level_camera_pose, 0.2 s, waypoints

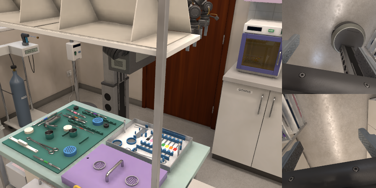R 314 418 1554, 0 100 0, 52 0 86, 110. L 467 430 1919, 0 100 0, -51 0 -86, 110. Base. Camera 760, 1 43 90, 100 -1 0
R579604639500600500552500586110 L617607730500600500449500414110 B500500500

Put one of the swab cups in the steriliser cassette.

R579605638500600500552500586110 B507500494
